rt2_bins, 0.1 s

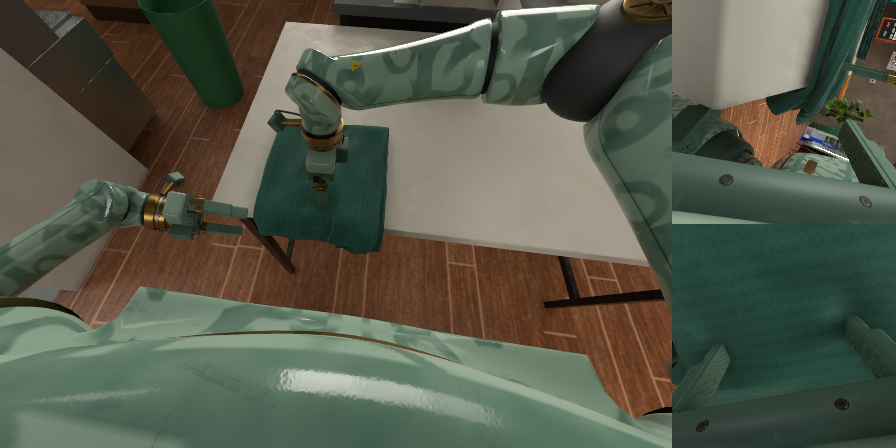R 462 71 21, 0 -1 -100, 100 4 0, 110. L 341 241 1, 16 -89 -43, 0 -44 90, 109. Base. Head 8 66. Camera 175 9 435, 40 6 -91, 14 -99 0

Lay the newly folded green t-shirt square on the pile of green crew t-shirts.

0 128 128 128 128 128 128 1 128 124 127 127 121 129 1 128 128 128 128 128
